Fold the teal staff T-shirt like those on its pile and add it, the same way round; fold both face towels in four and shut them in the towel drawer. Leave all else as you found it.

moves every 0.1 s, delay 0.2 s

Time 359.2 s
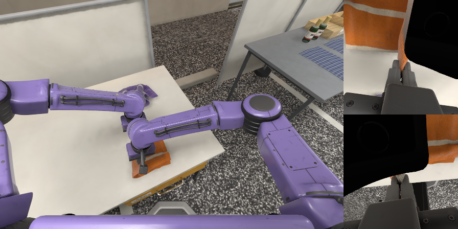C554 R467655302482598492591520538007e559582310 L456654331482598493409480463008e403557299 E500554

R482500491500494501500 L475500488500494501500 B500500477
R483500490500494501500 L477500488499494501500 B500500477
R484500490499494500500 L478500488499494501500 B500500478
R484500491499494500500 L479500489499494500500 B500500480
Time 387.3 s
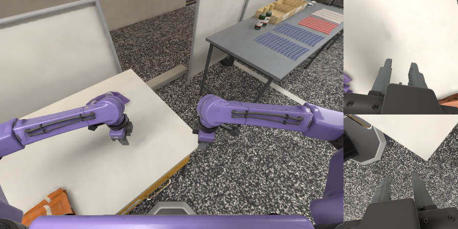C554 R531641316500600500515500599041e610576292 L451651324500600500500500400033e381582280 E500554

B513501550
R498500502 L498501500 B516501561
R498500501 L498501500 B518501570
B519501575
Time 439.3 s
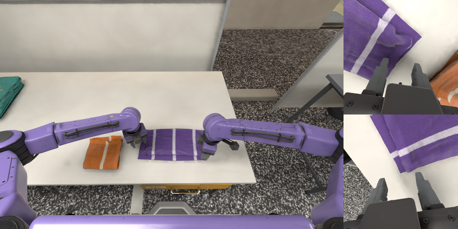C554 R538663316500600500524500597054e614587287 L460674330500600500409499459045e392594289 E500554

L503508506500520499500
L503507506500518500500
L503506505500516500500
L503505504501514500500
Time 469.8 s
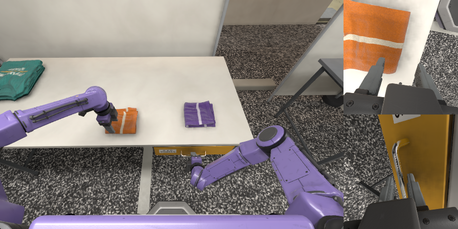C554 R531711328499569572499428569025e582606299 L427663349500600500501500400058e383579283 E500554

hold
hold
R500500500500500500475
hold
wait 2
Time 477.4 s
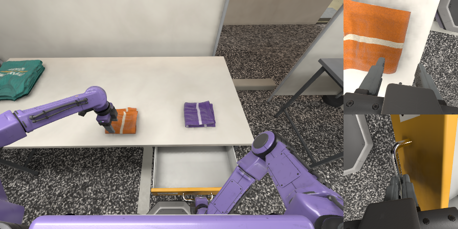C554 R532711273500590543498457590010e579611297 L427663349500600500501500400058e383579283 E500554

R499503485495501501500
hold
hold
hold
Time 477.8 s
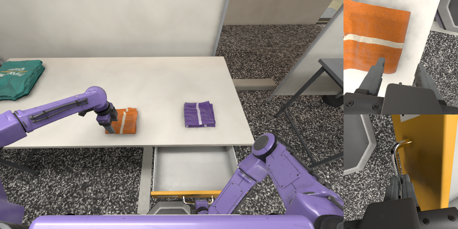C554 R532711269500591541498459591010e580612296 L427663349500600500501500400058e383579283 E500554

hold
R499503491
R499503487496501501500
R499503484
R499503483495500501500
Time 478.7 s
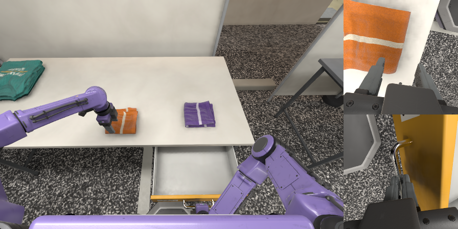C554 R532711265501593538498462593010e580614295 L427663349500600500501500400058e383580283 E500554

hold
R499503497497501501510
R499503498
hold
R500500502499500501500
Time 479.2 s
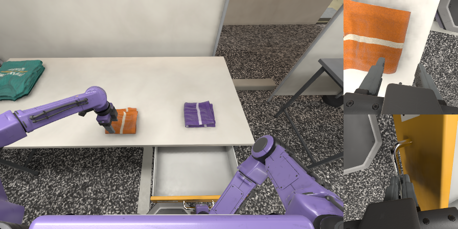C554 R532711264501593537498463593020e580614295 L427663349500600500501500400058e383579283 E500554

hold
hold
hold
hold
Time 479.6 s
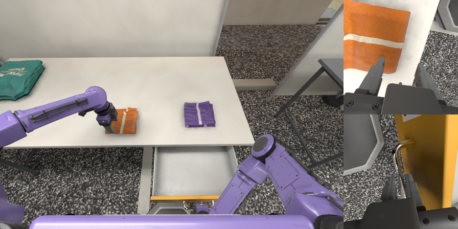C554 R532712264500594535499465594020e580613295 L427663349500600500501500400058e383579283 E500554

hold
R500494497
R500488494
R500481492
R500477492500500500503
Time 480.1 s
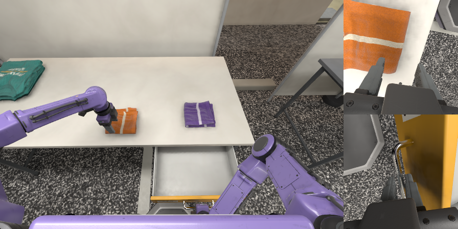C554 R532711264500594535499465594020e580613295 L427663349500600500501500400058e383579283 E500554

R499473493495500500500
R498470495491500500500
R496468497486500500500
R494467498485500500504e511467514
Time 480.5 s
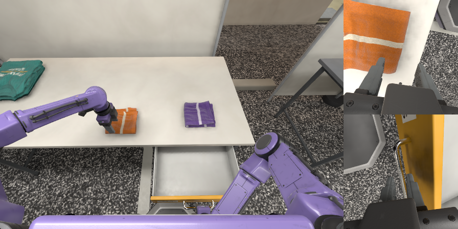C554 R532704261499594533499467594023e582611296 L427663349500600500501500400058e383580284 E500554

R493469502485502500500
R492472506486504500503
R492475513486506500500
R492478519487508501503
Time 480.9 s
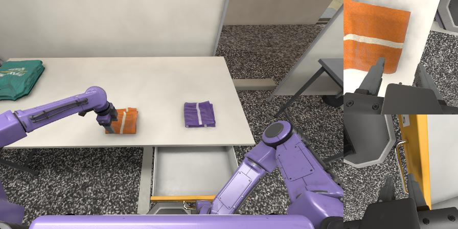C554 R530694261500598518500482598030e585601301 L427663349500600500501500400058e383579283 E500554

R493480524490510501500
R494482528494513501503
R496484532497515501500
R497486536498516500503e513481498
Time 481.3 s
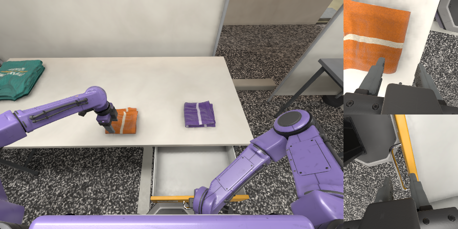C554 R528687267500600505508495600036e589591303 L427663349500600500501500400058e383579283 E500554

R497487540498516500500e515482497
R498488543498516500503
R498488545499516501500
R498488546499517501503
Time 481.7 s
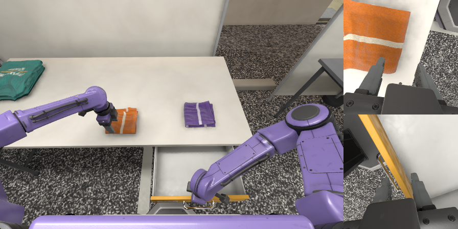C554 R527682278501600502525498597042e593584303 L427663349500600500501500400058e383579283 E500554

R498487545499517501500
R499487545499517500503e506487498
R499487543499517500500
R499486542499517500500
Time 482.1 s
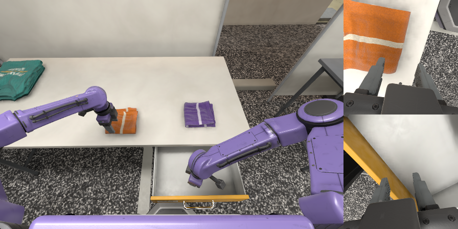C554 R526679292500600501542499591048e596578302 L427663349500600500501500400058e383579283 E500554

R500486541500518500500
R500485540500518500505e500491500
R500484540500519500500
R499484540500518500500
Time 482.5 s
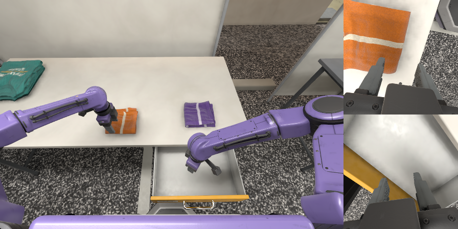C554 R526675305500600500558500581053e597575302 L427663349500600500501500400058e383580283 E500554

R499484541500519500500
R499484541501518500505e496493502
R500485540501519500500
R500485540501518500500
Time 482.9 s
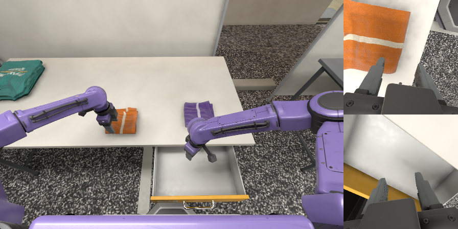C554 R526669319500600500575500566058e596571302 L427663349500600500501500400058e383579283 E500554

R500485540500518500500
R499486540500518500500
R499486540500517500500e491496504
R499487540500516500503e489499505
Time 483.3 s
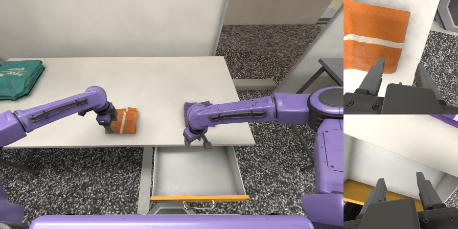C554 R526665330501600500585500553058e594569303 L427663349500600500501500400058e383579283 E500554

R499487540500515500500e488499505
R499488540500514500500e486501506
R499488540501514500500
R499489540501514500500
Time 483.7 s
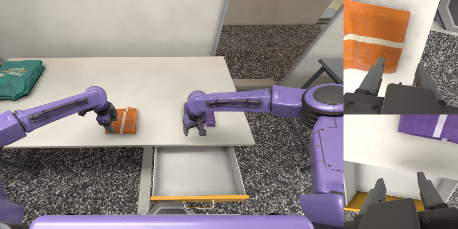C554 R525661342501600499593500537061e591568305 L427663349500600500501500400058e383579283 E500554

R498489540501514500500
R498489541500514500500
R498489541500514501500e478505507
R498489540500514501500e478507506
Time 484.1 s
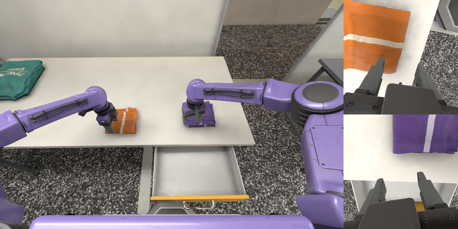C554 R525658355501600500597499523061e586568307 L427663349500600500501500400058e383579283 E500554

R498490540501514500500e475508506
R499491538501513500500e474509506
R499493528501510500500
hold
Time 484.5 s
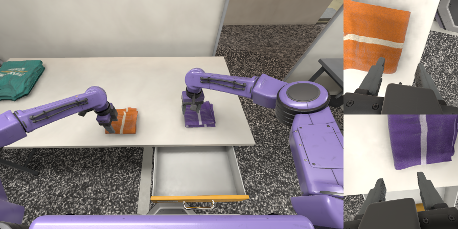C554 R524654367500600499600500508061e578570309 L427663349500600500501500400058e383579283 E500554

hold
hold
hold
hold
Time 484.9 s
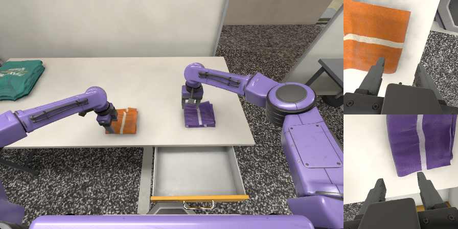C554 R524653373500600500600500501061e573572310 L427663349500600500501500400058e383580283 E500554

hold
R500502500e499502500 L500499500e500503500
R500506500e499506500 Le499506499
R500511500e499511500 Le498509498
R500516500e499517500 Le497511498
R500520500e500521500 Le497514497
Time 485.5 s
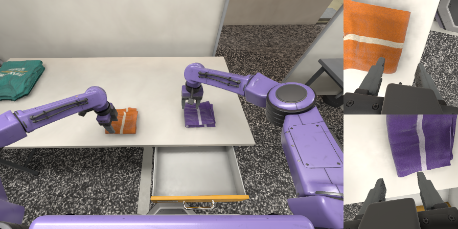C554 R524653373500600500600500501061e573572310 L427663349500600500501500400058e383580283 E500554

R500524500e499523500 Le497513498
R500525500e500525500 Le497516497
R500526500e500526500 Le497517497
R500524500e500526500 Le497518497
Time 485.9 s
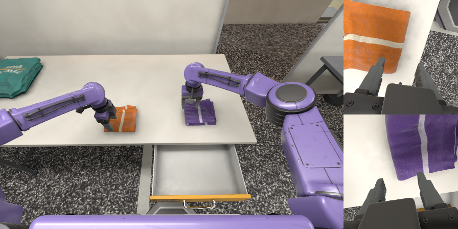C554 R524653373500600500600500501061e573572310 L427657349500600500501500400058e382578282 E500554

R500522500e500523500 L500500500e498516498
R500518500e500519500 L500500500e499512499
R500513500e500513500 Le499509499
hold
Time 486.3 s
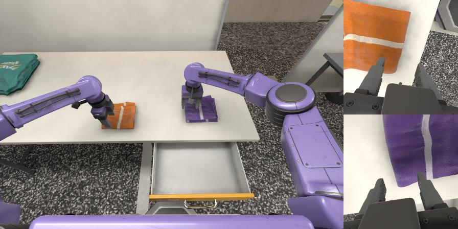C554 R524653373500600500600500501061e573572310 L427649349500600500501500400058e381575281 E500554

hold
hold
hold
R501505504500500498500
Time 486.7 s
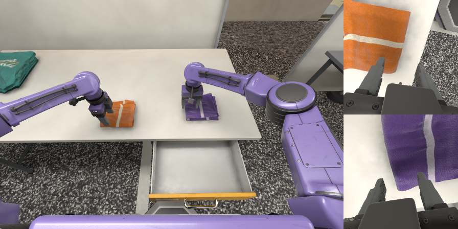C554 R524653373500600500600500501061e573572310 L427645349500600500501500400058e381573281 E500554

R501509509500500495500
R502512513500500493500
R501513514500500492500
R502514515500500492500
R502513515500499492500
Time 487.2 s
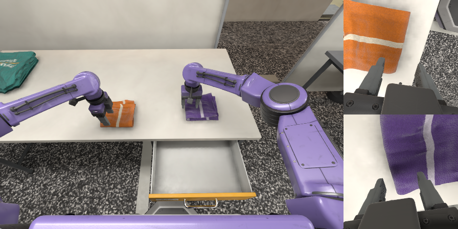C554 R524655375504600500600496501061e569573310 L427645349500600500501500400058e381573281 E500554

R502514516501499492500
R502513515501499493500
R501509510501500494500
hold
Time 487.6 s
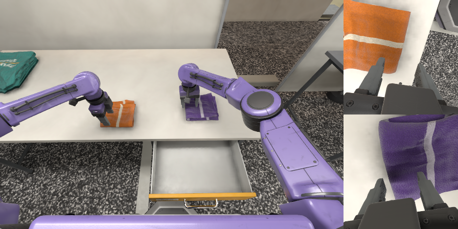C554 R525659380512599499599488501061e558579310 L427645349500600500501500400058e381573281 E500554

R500502502
hold
hold
hold
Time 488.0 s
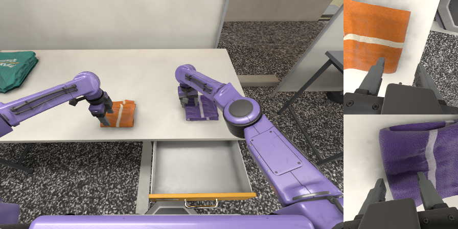C554 R525661382517599500599483501061e549584308 L427645349500600500501500400058e381573281 E500554

hold
R500506500
R500511500
R500515500
R500514500e477518490
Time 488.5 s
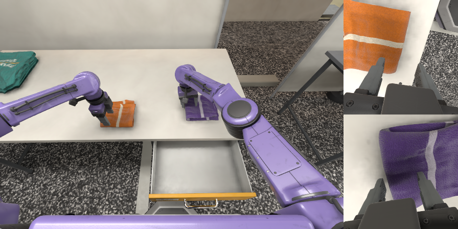C554 R525662382517599500598483501061e548585308 L427645349500600500501500400058e381573281 E500554

Re481514491
R500505499
hold
hold
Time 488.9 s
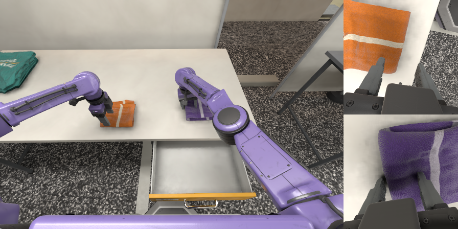C554 R525666382517599500598483501061e542590306 L427645349500600500501500400058e381573281 E500554

hold
R501502499500500500494e513495505
R502502496500500499489
R503501494500500499500
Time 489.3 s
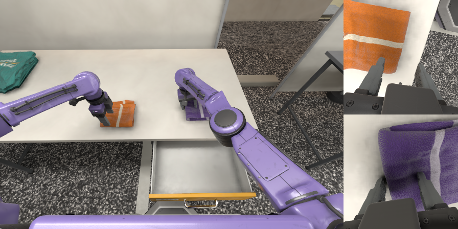C554 R525666382518598500598482501061e541591305 L427645349500600500501500400058e381573281 E500554

R504502493500500498495
R505502492499500498500
R505502492499500498495
R505501492499500497500
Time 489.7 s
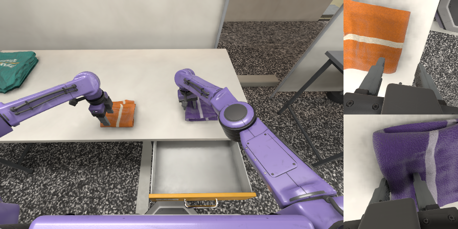C554 R526666381520598501598480501045e549586308 L427645349500600500501500400058e381573281 E500554

R505502492500500497494
R505502492500500496500
R505502492500500496495
R505502492500501495500
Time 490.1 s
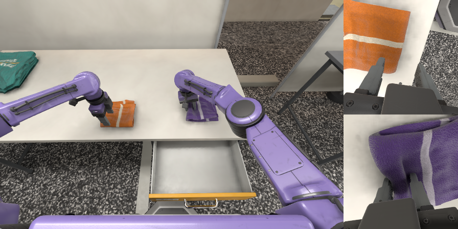C554 R527666379523597500597477502035e552584309 L427645349500600500501500400058e381573281 E500554

R504502492500501495494
R504502492499500494500
R505502492499500494494
R505502494
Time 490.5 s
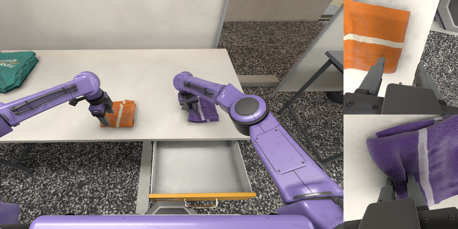C554 R529666377527596501596473501026e554582310 L427645349500600500501500400058e381573281 E500554

R505502496500500498490
R505501498500500499490
R505502499500500500492
R504502500500501500492
